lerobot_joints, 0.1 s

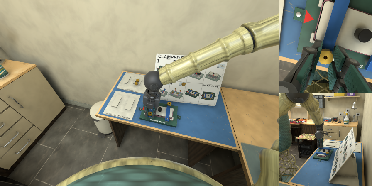R joints 123 31 51 131 -80 -57 103, 521 -62 66, 0 0 -100, -27 -96 0, 22. Torso joints 553. Base. Head 0 46. Camera 131 0 623, 70 0 -72, 0 -100 0
{"j1.pos": 123.2, "j2.pos": 31.0, "j3.pos": 50.7, "j4.pos": 131.4, "j5.pos": -80.1, "j6.pos": -57.2, "j7.pos": 103.0, "grip.pos": 20, "t1.pos": 552.6, "forward.pos": 0.0, "left.pos": 0.0, "turn_left.pos": 0.0, "pan.pos": 0.0, "tilt.pos": 45.7}

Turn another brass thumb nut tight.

{"j1.pos": 124.6, "j2.pos": 29.9, "j3.pos": 48.9, "j4.pos": 131.4, "j5.pos": -79.2, "j6.pos": -55.3, "j7.pos": 128.5, "grip.pos": 12, "t1.pos": 553.4, "forward.pos": 0.0, "left.pos": 0.0, "turn_left.pos": 0.0, "pan.pos": 0.0, "tilt.pos": 45.7}
